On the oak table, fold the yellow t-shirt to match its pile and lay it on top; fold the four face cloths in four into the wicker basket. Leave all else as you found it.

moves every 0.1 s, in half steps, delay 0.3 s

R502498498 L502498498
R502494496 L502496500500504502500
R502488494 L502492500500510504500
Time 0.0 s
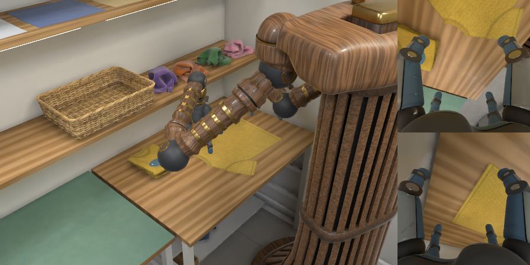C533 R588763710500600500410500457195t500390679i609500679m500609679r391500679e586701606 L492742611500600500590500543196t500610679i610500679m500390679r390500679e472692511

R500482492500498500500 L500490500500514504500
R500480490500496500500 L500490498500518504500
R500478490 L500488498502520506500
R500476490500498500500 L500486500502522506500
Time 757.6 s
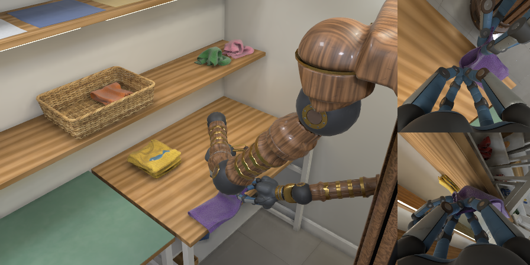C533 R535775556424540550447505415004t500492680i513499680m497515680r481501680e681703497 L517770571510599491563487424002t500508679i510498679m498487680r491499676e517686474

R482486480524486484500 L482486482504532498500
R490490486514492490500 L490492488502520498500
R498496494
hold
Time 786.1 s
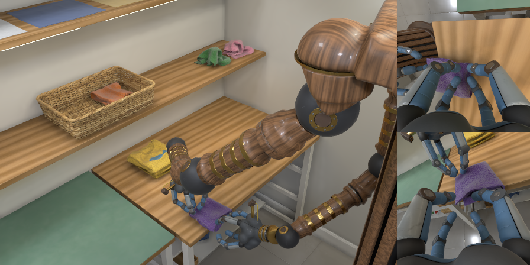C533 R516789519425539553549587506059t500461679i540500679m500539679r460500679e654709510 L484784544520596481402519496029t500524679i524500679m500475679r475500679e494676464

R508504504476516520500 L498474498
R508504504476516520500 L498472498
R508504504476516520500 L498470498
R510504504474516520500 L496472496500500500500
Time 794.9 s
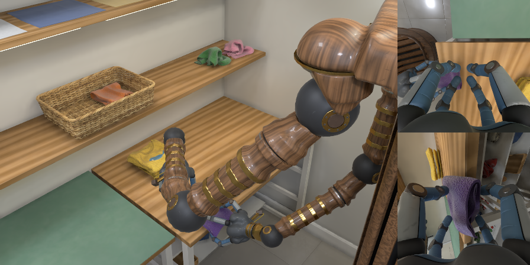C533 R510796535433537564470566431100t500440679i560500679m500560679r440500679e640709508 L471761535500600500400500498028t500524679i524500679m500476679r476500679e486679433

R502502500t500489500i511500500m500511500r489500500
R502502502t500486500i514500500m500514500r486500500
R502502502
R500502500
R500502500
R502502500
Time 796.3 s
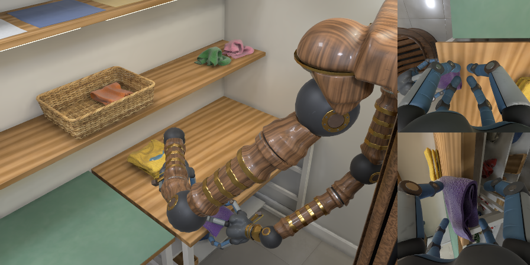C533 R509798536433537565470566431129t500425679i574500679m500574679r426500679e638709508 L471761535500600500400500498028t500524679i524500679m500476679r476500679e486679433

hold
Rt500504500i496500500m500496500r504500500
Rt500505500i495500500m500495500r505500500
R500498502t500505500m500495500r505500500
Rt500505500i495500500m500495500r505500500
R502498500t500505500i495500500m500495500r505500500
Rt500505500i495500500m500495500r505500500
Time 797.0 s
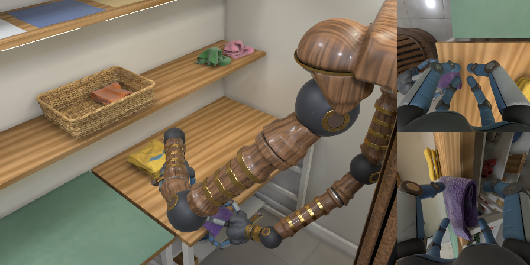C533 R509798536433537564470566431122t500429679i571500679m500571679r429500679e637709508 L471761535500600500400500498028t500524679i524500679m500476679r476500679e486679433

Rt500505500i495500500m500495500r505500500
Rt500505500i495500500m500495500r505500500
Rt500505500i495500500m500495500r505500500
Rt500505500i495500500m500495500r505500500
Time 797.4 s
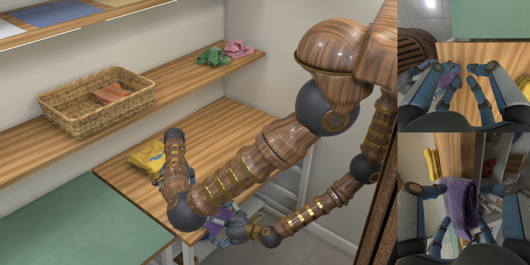C533 R509798536433537564470566431111t500435679i566500679m500565679r435500679e637709508 L471761535500600500400500498028t500524679i524500679m500476679r476500679e486679433

Rt500505500i494500500m500495500r505500500
Rt500505500i494500500m500495500r505500500
Rt500505500i494500500m500495500r505500500
Rt500505500i494500500m500495500r505500500
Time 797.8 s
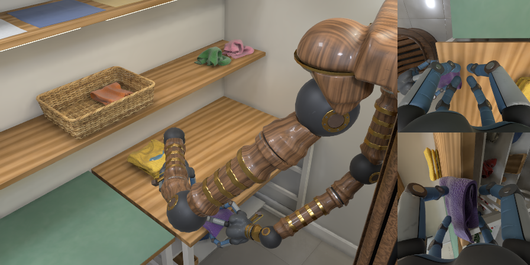C533 R509798536433537564470566431100t500441679i560500679m500560679r440500679e637709508 L471761535500600500400500498028t500524679i524500679m500476679r476500679e486679433

Rt500505500i494500500m500495500r505500500
Rt500505500i494500500m500495500r506500500
Rt500505500i494500500m500495500r506500500
Rt500506500i494500500m500495500r506500500
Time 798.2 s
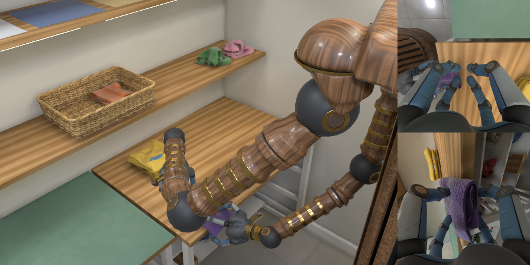C533 R509798536433537564470566431089t500446679i553500679m500554679r444500679e637709508 L471761535500600500400500498028t500524679i524500679m500476679r476500679e486679433

Rt500506499i494500499m500495500r506500499
Rt500506499i494500499m500495500r507500499
Rt500507499i494500500m500495500r507500499
Rm500495500
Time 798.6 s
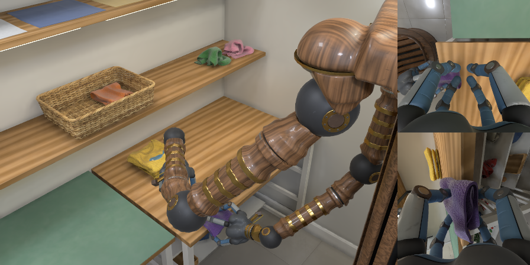C533 R509798536433537565470566431078t500450679i546500679m500548679r448500680e637709508 L471761535500600500400500498028t500524679i524500679m500476679r476500679e486679433

Rt500501499i496500500m500495500r506501499
Ri495500500m500495500r506501500
Ri499500500m500495500
Rt500501500m500495500r507501499
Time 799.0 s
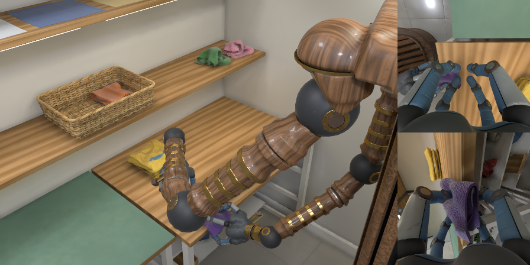C533 R509798536433537565470566431069t500454679i540500679m500542679r452499679e637709508 L471761535500600500400500498028t500524679i524500679m500476679r476500679e486679433

Rt500503499i495499498m500497499r506501498
Rt500516495i477499490m500479491r524501491
Rt500528488i461500479m499464480r540501480
Rt500532485i456499473m499458474r546501475
hold
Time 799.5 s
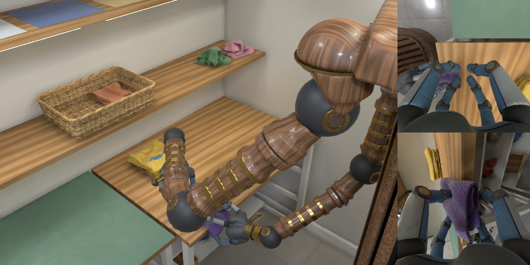C533 R509798536433537564470566431066t500452679i538501679m501538679r454499680e637709508 L471761535500600500400500498028t500524679i524500679m500476679r476500679e486679433

R504498496t500527487i463492476m493464477r534506481
Rt500526488
R506498494
R506496494i464490476
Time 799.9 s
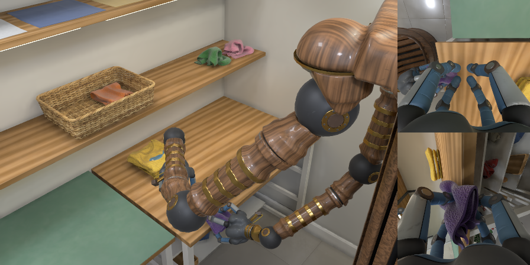C533 R509798537433536565469566432047t500461676i527509675m509528675r469494673e637709508 L471762535500600500400500498028t500524679i524500679m500476679r476500679e486679433

R506494494
R508494492i463490476
R508492492t500525488r532506482
Rm490465477r532506482
R508490492t500525488i462489475m490464477r532506482 L504498498
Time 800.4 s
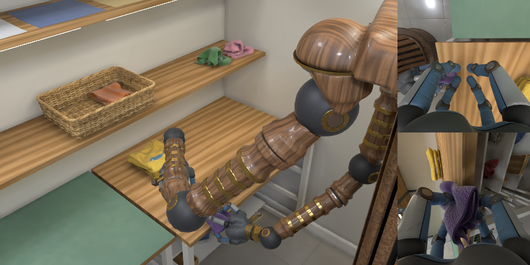C533 R509798537433535565469567432045t500463675i527510676m510528675r470494673e637709508 L471762535500600500400500498028t500524679i524500679m500476679r476500679e486679433

R508488492
R508488490r532506481
R508488490t500524488i461488473m489462475r532505481
R508486490i460488473r532505481
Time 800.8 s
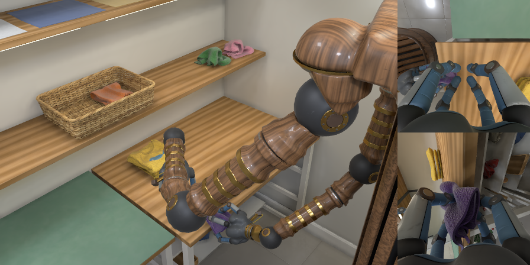C533 R509798537433536565469567432044t500465675i528511676m511529676r471494674e637709508 L471762535500600500400500498028t500524679i524500679m500476679r476500679e486679432

R508484490m489461474
R508484490r532505481
R508482488t500523489i459487472m489460474
R508482488i458487472r532504481
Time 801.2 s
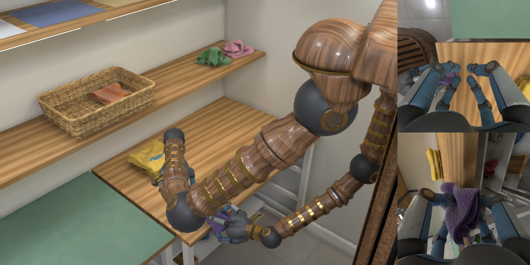C533 R509797537433536565469567432043t500467675i528512677m511530677r472495674e638709508 L471762535500600500400500498028t500524679i524500679m500476679r476500679e486679432

R508480488t500522489m487459474
R502482496t500521489i463486475r531504481
Ri461486473m486463475r531503481
R502482496
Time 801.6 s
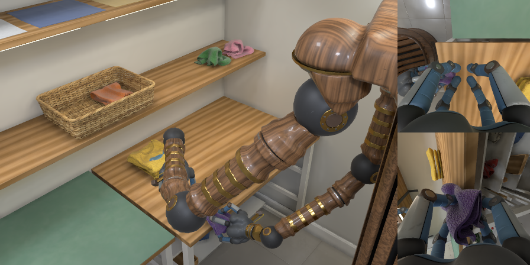C533 R510796535433536565470566432034t500471674i524514675m514524675r474496673e640709508 L471762535500600500400500498028t500524679i524500679m500476679r476500679e487679432

Rt500520489m486462474r532502480
R502482496t500520489i460485472m486461473r532502480
hold
Rt500520489
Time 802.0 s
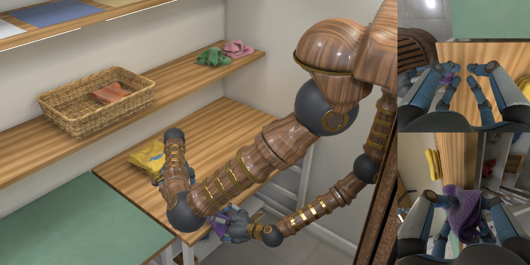C533 R511796535434538564470566431033t500473674i524515677m514525676r475498673e641709509 L471762535500600500400500498028t500524679i524500679m500476679r476500679e487679432

R502482494i459485471m486460472r533502479
hold
R502482494t500521488i458485470m486459471
hold
R502482494
Rr533501479
R504480492
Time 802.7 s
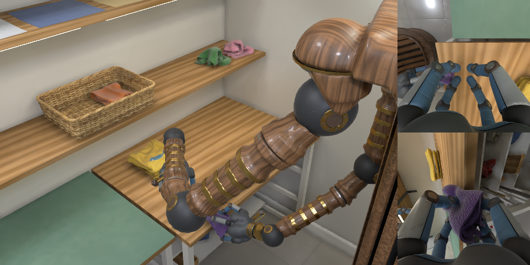C533 R511796535434538564470565430032t500474674i524516678m514526678r476499674e642709509 L471762535500600500400500498028t500524679i524500679m500476679r476500679e486679432

hold
Rt500521488i457484469m486458470r533501478
hold
R504480490r534501478
Rm486457470
R506480490i456484468
Rt500521487
R506480490m485456468
Rt500521487r534501477
hold
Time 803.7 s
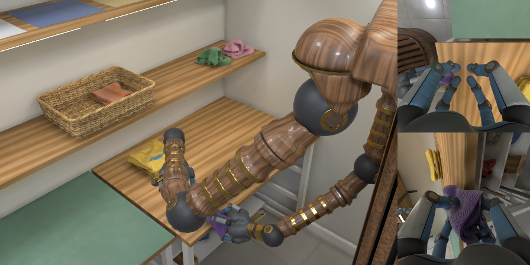C533 R511795535434538564470565430031t500475674i524516679m514526679r477499674e642709509 L471762535500600500400500498028t500524679i524500679m500476679r476500679e487679432

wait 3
R506482488t500520488i457484469m486458470r533500479 L502496502
R508486488t500518490i459484472m486460473r530500482 L498498506498500500500
R510490486t500517491i461484474m486462475r529501483 L496498508498500498500
R512494484t500517491i463484475m486463476r528501484 L496500510498500498500
R512496484t500517492i464485477m486465478r527502485 L496500512498500498500
R512496486t500516492i466486479m486467480r525502486 L494500512498500496500
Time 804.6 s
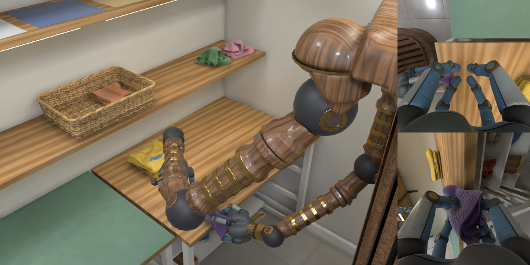C533 R511796535434538565470566431031t500475675i524515679m514525679r477499675e642709509 L470762536501600499400501498028t500524679i524500679m500476679r476500679e486678434

R512492488t500516492i468486481m487470482r523503487 L492500514498500496500
R512490490t500513493i477489486m496492495r520503489 L490500514496500498500
R508490496t500511495i484493490m499498500r517504492 L488500516496500498500
R506486500t500509496i486493492m499500501r515503493 L490502516496500496500
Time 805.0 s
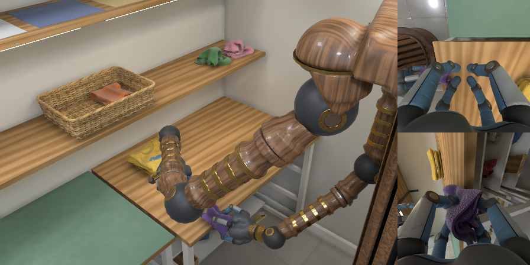C533 R512795533433537565469566431013t500473677i515508676m502505669r476496676e641709508 L469762539504600497400504498028t500524679i524500679m500476679r476500679e485677438

R504482500t500508496i488495493m499501501r513503494 L490502516496500496500
R504478500t500503498i495498497m499506504r508502497 L490498516498500498500
R502476500500500498500t500500501i501498500m499510506r503501499 L492498514498500498500
R500476502498500498500i501499501 L494500512498500498500
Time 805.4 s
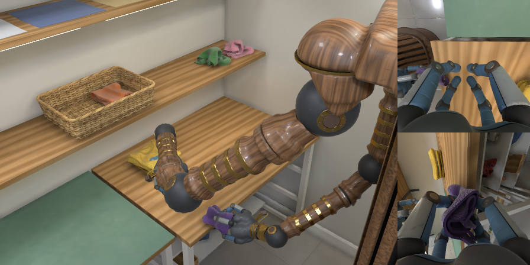C533 R513792532433537564470566431015t500473677i514502676m501507670r475499677e645709509 L466763542506600494400506498028t500524679i524500679m500476679r476500679e484674445

R500480504i501499501r504499499 L494500512498500498500
R498482504498500500500 L494498512498500498500
R498482504498500498500t500502499i499499500m498501501 L496498510498500498500
R498486502r506498498 L496498508
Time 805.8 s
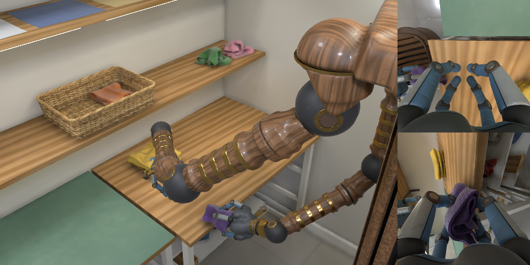C533 R513788532434539564471565430024t500471679i515501676m502515675r473502678e648709509 L464764545509599492400509498028t500524679i524500679m500476679r476500679e483671452

R500492500i500499500m498501501r505498498
R502496500i501499501m498502502r504498499
Rt500501500
Ri501499501m499502502r503498499
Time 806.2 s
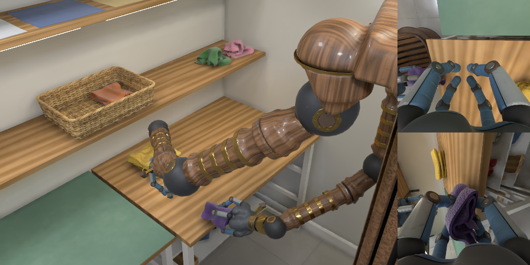C533 R512785533434541563472565429025t500471679i515501677m502516676r472502679e649709509 L462764547510599490401510498028t500524679i524500679m500476679r476500679e483669456

hold
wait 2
R496494508 L496498498
R490490516498500498500 L490496494
R484488524 L486494492
